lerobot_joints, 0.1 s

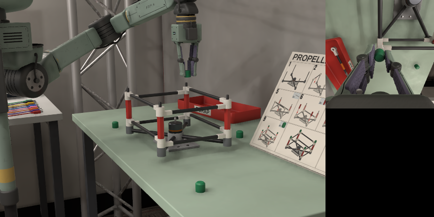R joints -17 110 73 87 -110 -107 27, 672 -254 203, 1 0 -100, -97 22 -1, 20. Torso joints 578. Base. Camera -239 -1395 389, 57 80 -21, 81 -58 -3
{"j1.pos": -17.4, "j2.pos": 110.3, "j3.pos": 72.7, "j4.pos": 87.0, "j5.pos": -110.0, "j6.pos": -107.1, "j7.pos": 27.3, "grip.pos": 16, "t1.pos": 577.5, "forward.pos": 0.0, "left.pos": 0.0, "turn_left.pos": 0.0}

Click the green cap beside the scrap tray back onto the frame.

{"j1.pos": -17.5, "j2.pos": 109.9, "j3.pos": 72.8, "j4.pos": 87.4, "j5.pos": -110.0, "j6.pos": -107.0, "j7.pos": 26.9, "grip.pos": 0, "t1.pos": 577.6, "forward.pos": 0.0, "left.pos": 0.0, "turn_left.pos": 0.0}
